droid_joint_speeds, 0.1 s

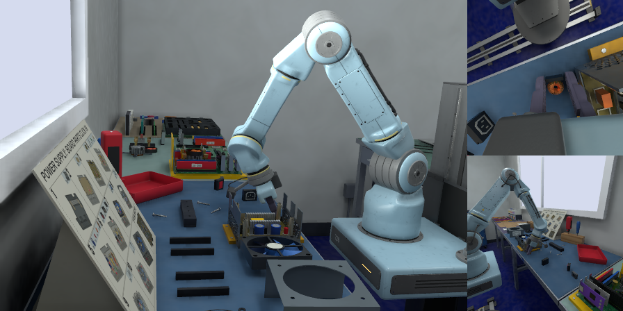R joints -19 36 -35 128 6 60 139, 368 -44 18, -43 7 -90, 17 99 0, 29. Torso joints 457. Base. Camera 693 1067 411, -18 -96 -21, -98 17 6

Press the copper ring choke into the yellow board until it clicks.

[-0.01, 0.00, 0.01, 0.01, 0.01, -0.01, 0.01, 0.59, 0.000, 0.000, 0.000, 0.00]
